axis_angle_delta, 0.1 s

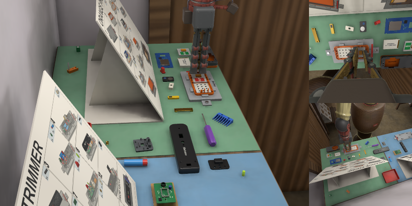R 354 -423 854, -1 0 -100, -24 -97 0, 16. Base. Camera 839 571 1418, -29 -80 -53, -94 33 2

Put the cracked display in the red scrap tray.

position: 0.0 0.1 -1.1; rotation: 0.03 0.03 -1.00 1.2
base: 0.0 0.0 0.0
